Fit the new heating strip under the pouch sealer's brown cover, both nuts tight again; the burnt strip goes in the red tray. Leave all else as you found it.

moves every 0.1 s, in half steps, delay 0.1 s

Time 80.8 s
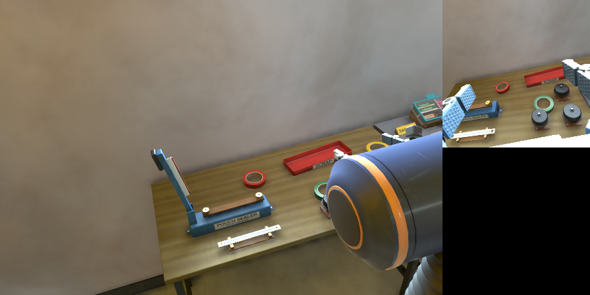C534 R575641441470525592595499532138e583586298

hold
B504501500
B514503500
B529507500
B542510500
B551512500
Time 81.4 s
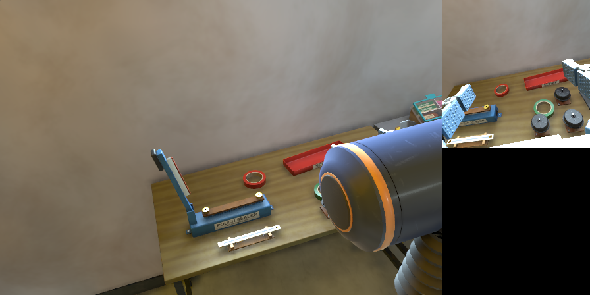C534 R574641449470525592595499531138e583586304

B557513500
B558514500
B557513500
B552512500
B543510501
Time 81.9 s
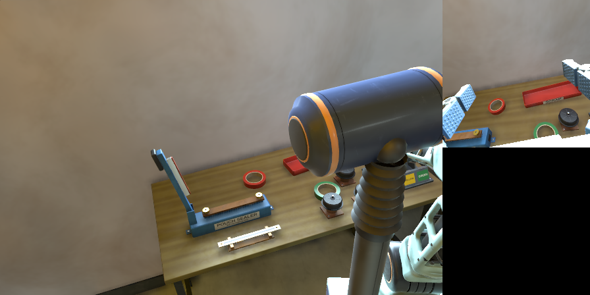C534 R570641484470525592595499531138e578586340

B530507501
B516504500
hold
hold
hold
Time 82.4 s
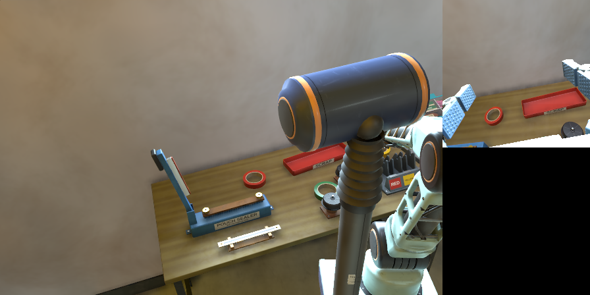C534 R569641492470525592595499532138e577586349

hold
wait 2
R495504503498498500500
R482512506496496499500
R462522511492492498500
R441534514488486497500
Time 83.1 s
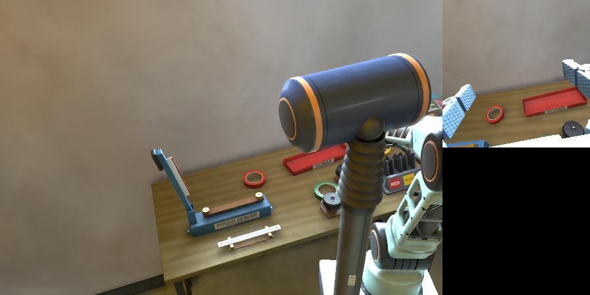C534 R566643493468527591594499534138e578585352

R423548518484482496500
R403558515483478496500
R378562509482468491500
R368556500484458484500
R375546489488450481500e493492577
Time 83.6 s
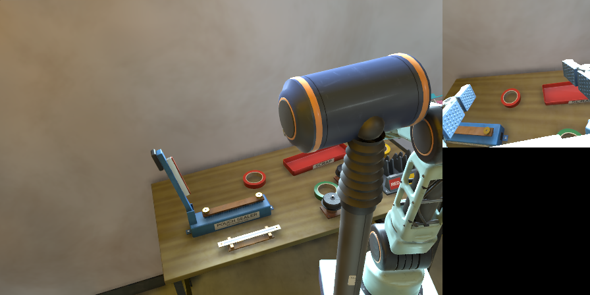C534 R540657496451542576584500554138e580581370

R386542478490446481500e488496571
R397546468488446481500e492500572
R407546460488448481500
R417546454488448483500
R432542452488450483500
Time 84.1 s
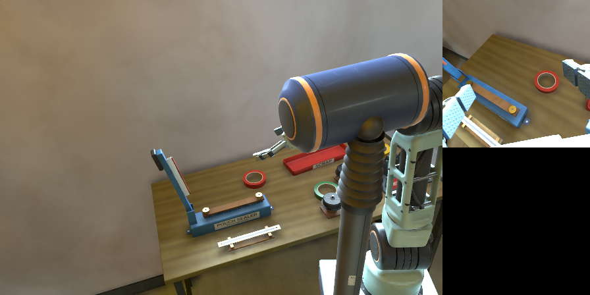C534 R513668490433558545553495585138e578581385

R449538456488454483500e510510566
R463532460490460483500e516510562
R477524469491466485500e516512553
R482518473495470488500e512512544
R490514483496476491500e513510538
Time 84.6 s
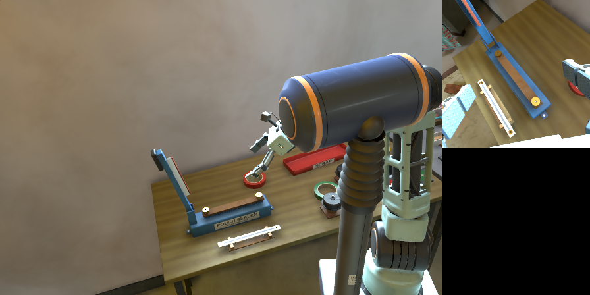C534 R499677479431572511514499599138e581584402

R495510488498482491500e511508530
R498508493500488494500e507506520
R499504496499494498500e503504511
Re503502505
hold
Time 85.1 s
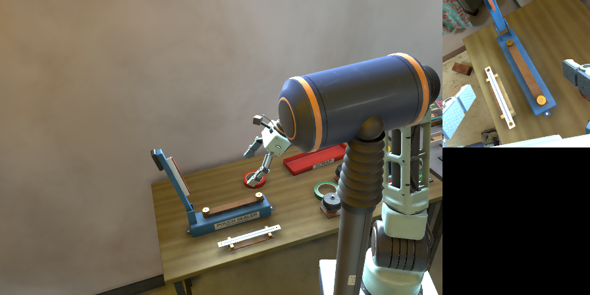C534 R498680476436576499499500600138e583586409

hold
R482508498500506500460
R462520495500512498460
R440532491500516498460
R428540490502522500460
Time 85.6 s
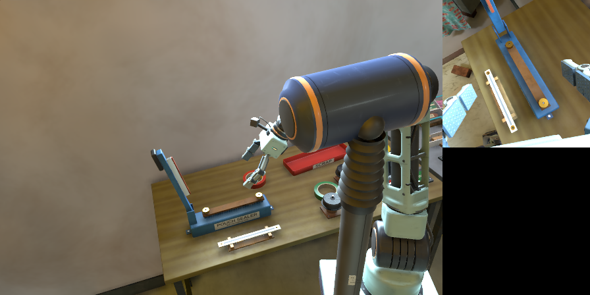C534 R494682475436577502503500600131e582586410

R420542488502524500460
R419542486502526500460
R419542488502526500460
R424540489502524499460
R438532491500518500500
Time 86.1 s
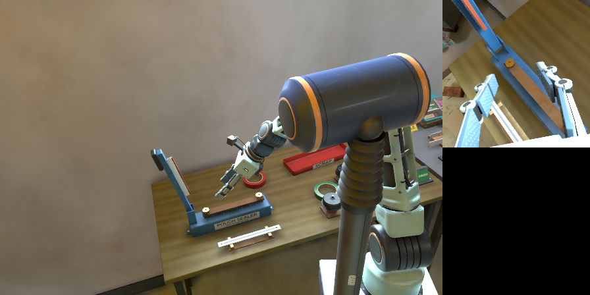C534 R473693472438577516525500597061e572589415

R456522493500514500500
R479510501
R492502500502502500500
hold
hold
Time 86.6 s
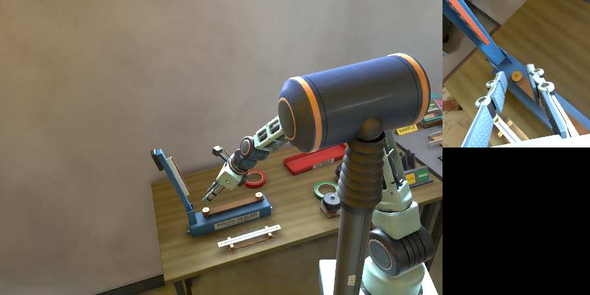C534 R463699470440577523535500594036e562590416

hold
hold
R494512500
R487526501
R479540501
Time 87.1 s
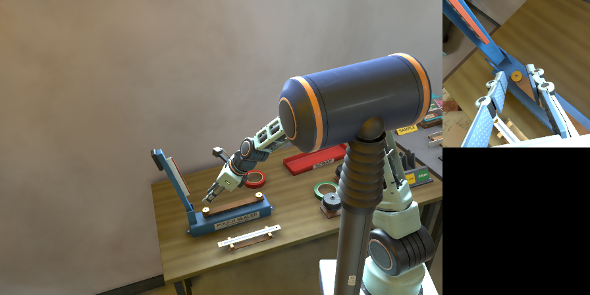C534 R462700470440577523535499594036e562591416

R475546500
R477548500
R485542502
R492534500
R498524500
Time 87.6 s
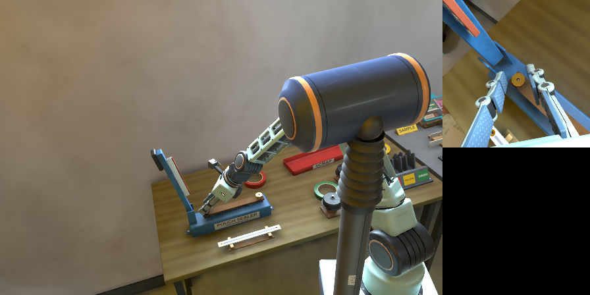C534 R457712471440577523535500594036e556597425

R502512500
hold
hold
hold
R500504500498500500492
R500508500
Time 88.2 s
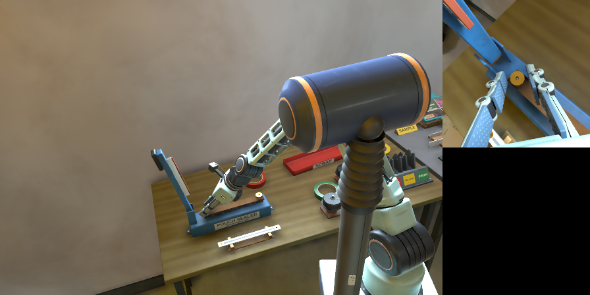C534 R457714471440577523535500594036e556599428

R502510500500498502500
R501510496
hold
hold
R501502496
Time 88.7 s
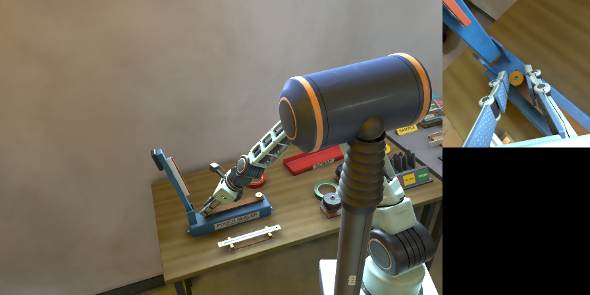C534 R457715471439576523534500594028e557600431

R503494497
R503492497
hold
hold
hold
R498500500500500500485
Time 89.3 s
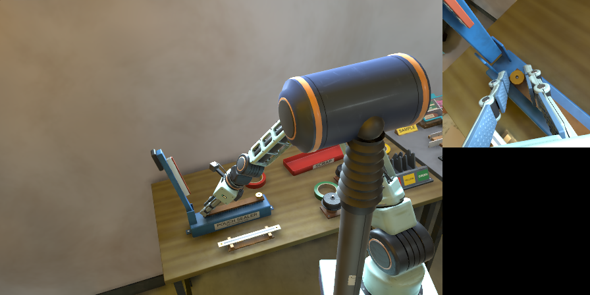C534 R457714471439576522534500594028e557599429

hold
R500500500
hold
hold
hold
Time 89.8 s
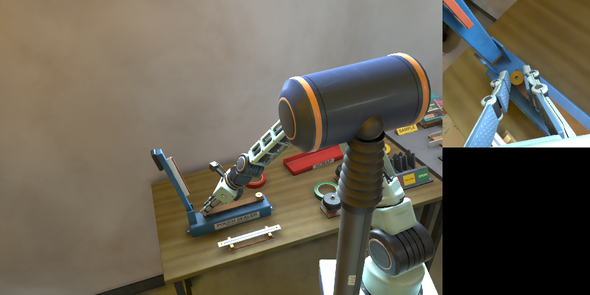C534 R457714471439576522534500594023e557599429

hold
R500500500500490500500
R500500500500478500500
R500502500498460500500
R498502500498444500500
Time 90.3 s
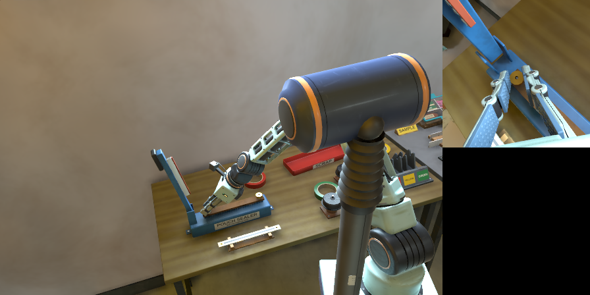C534 R457714471437577515523500597022e562602435

R498502500498434500500e533556572
R496500499500428502500
R496500499500426502500
R496500499500428502500
R495500497500432502500
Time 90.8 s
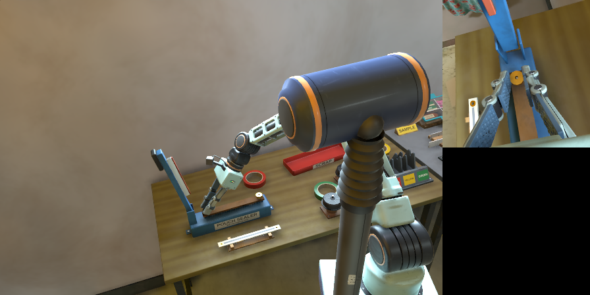C534 R457714473442577474459500591021e563620452

R495500497499436504500
R497500495497452503500
R497500495498470501500
R500500494500486502500
R500500494
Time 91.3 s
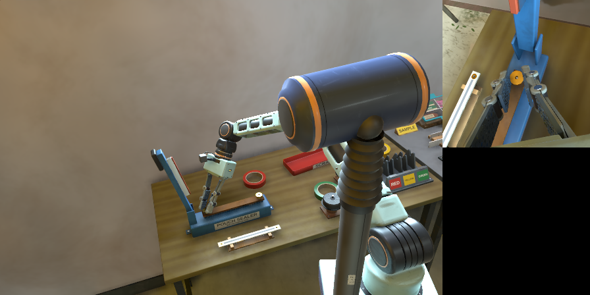C534 R457714473458577452425500566021e554633457

hold
hold
R500500494500498500510
R500500494500498500507
hold
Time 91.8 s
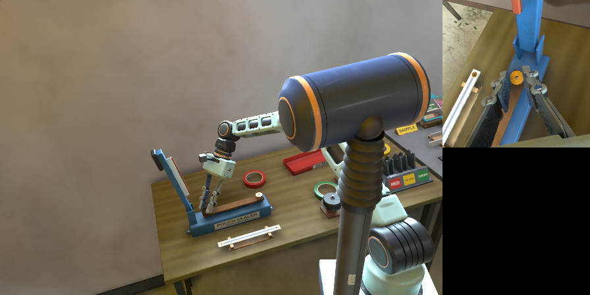C534 R457714473459576451423500564028e554634458

hold
R502500500
R507500498500502500500
R502500492
R492500482
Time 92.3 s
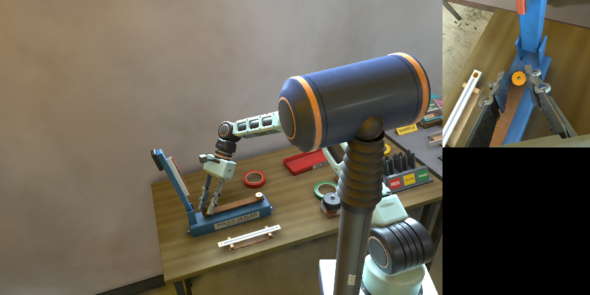C534 R457714472458576451424499565029e554633457

R483500479499502498500
R479500493
R488500514
R506502526
R520500528500502500500
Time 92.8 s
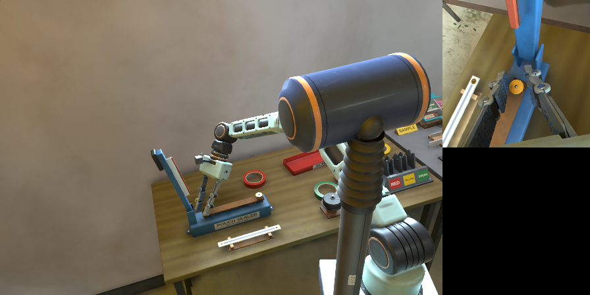C534 R454714471458576451424501565029e552634457

R525500533
R525500525501504502500
R522500503
R512500484500502500500
R492500475
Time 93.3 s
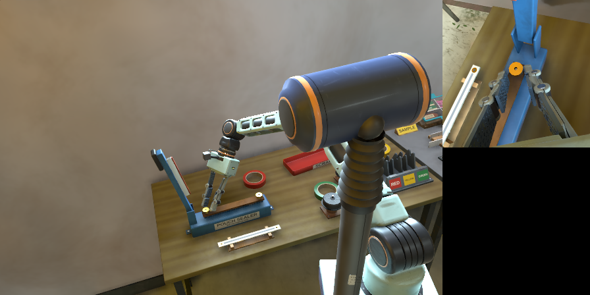C534 R460714476456576452426500567028e556633458

R478500472
R474502465500500500500
R478502474
R481502495499500498500
R490502516
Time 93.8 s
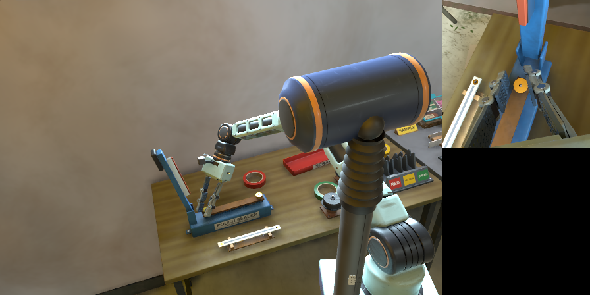C534 R454714470456577453427500568028e553631456

R506500524498502500500
R520498528e516508508
R525500533e523508508
R523500522501502502500
R524500504502502500500
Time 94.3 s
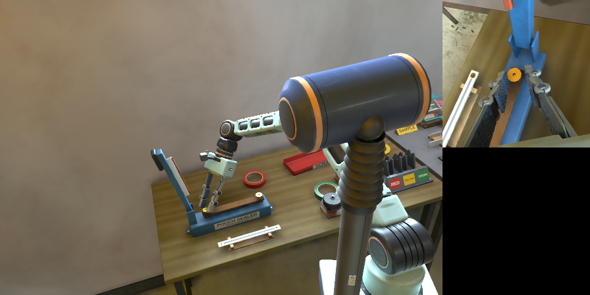C534 R459714476455576453428500569029e556633458

R510498484502502500500
R492498475500502500500
R478500472
R473502467498500500500
R475502475
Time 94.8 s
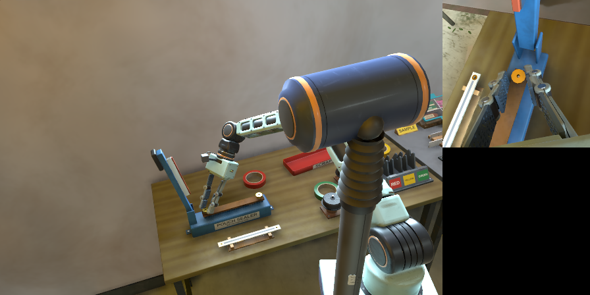C534 R457714472454576455429499571029e557630457

R481502495498500500500
R488500514
R508500525500502500500
R522500528
R527500532
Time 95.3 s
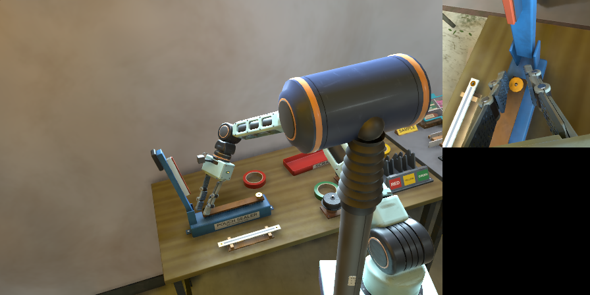C534 R455714473454576454430500571029e554631457

R525500523502502500500
R522500503502504500500
R512500484
R491498477
R478500474
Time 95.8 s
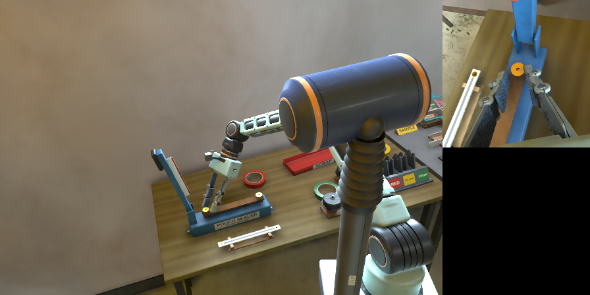C534 R460713475453576456431499573029e559629457

R471502466499500498500
R475502475
R479502495498500500500
R490500514500502500500
R509500523
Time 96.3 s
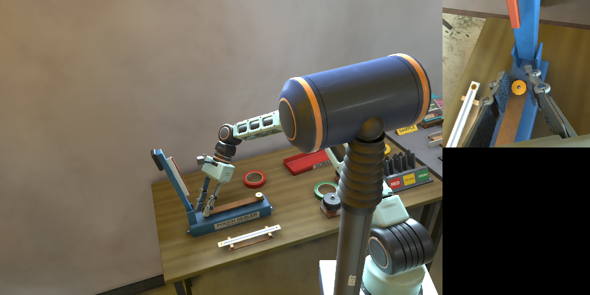C534 R454714471453576456432500573029e555629455

R524500527500502500500
R529500532
R526500521500502502500e525500508
R521500499e528492503
R511500482500502500500
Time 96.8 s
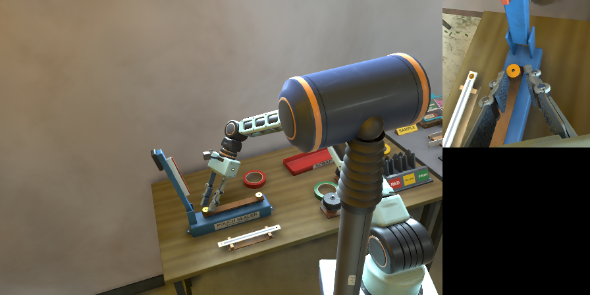C534 R460714476452576456433500574028e560629457

R489500477
R476500473500502500500
R471502468
R475500477
R479500495499500498500
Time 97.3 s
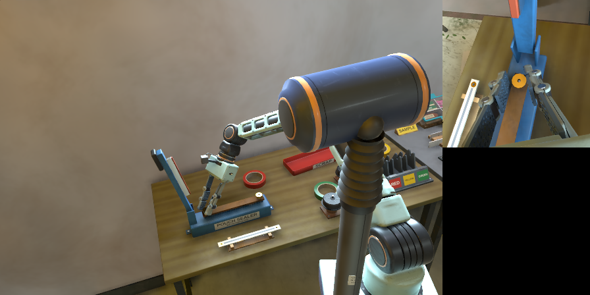C534 R455713470451576458435499576028e558627455

R490500514
R509500523
R523500524500502502500
R530500530
R528500521
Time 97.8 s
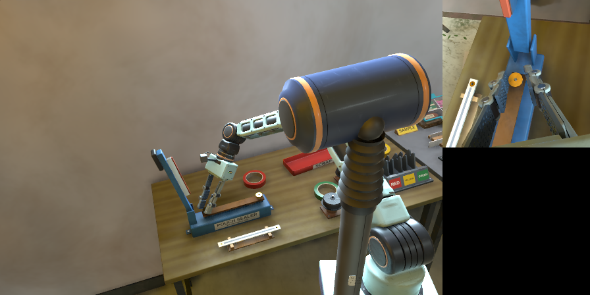C534 R457713474451576458435501576029e558628456

R522500501502502500500
R509500482
R489498477500502498500
R475500475
R471502468498500500500
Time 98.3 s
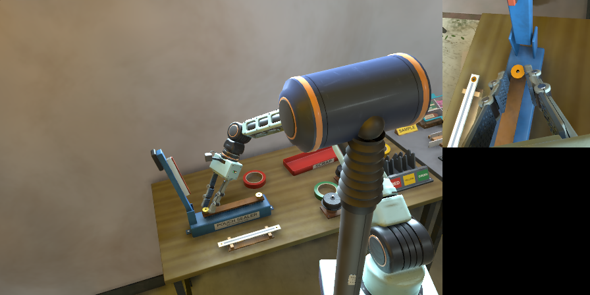C534 R459713473450577460437500578029e561626455

R475502477498500500500
R480502499
R492502516
R510500525500502500500
R525498523
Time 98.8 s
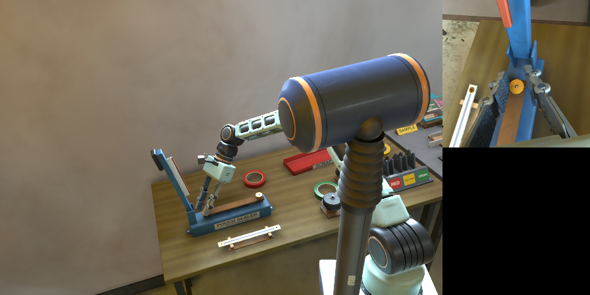C534 R454713472450576459437501578029e557627455

R529500526
R522500520500502500500
R510500511
hold
hold
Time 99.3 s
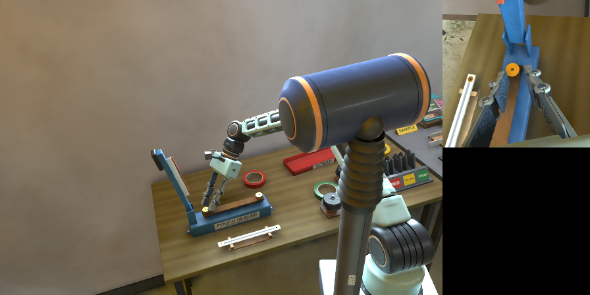C534 R459713476449576460438500579029e560627456

hold
R508500492e516496502
R513500481500502500500e521488499
R500500477
R479500476
R470502472498500500500
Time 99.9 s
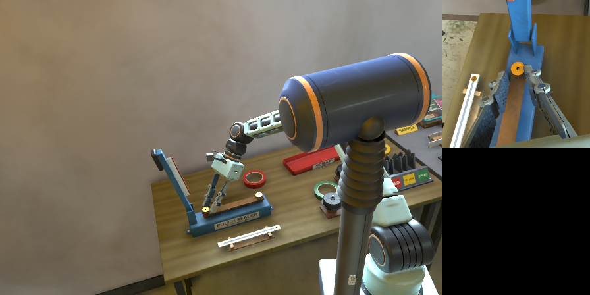C534 R460713474449577461440500580029e563625455

R471502474
R476500488500500500500
R484502508
R503500519500502500500
R520500517
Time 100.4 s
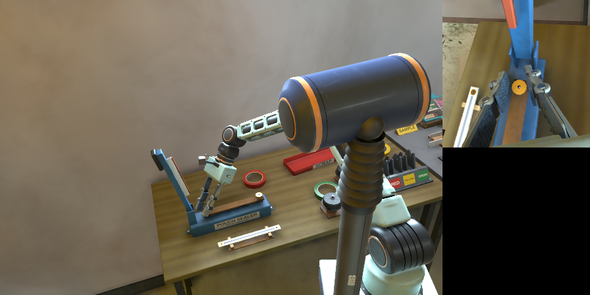C534 R454713471448577462440500580028e558626455

R520498509500502500500
R511500499
hold
hold
hold
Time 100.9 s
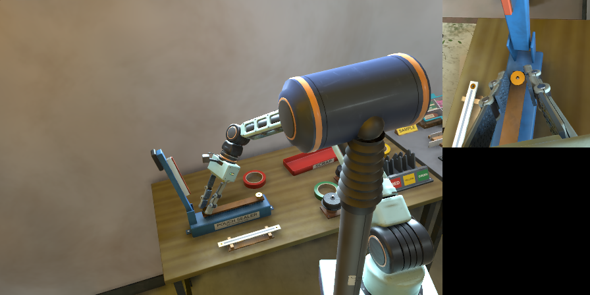C534 R457713473448577462441500581028e561625455

R500500500500500500484
hold
hold
hold
hold
hold
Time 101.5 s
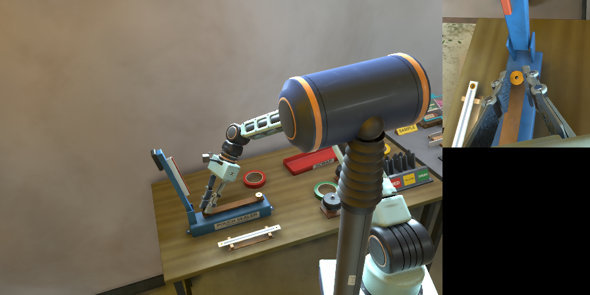C534 R457713473448577462441500581022e561625455

hold
R500500500500494500500
R500498500500488500500
R498496500498478500500
R498494500500470500500
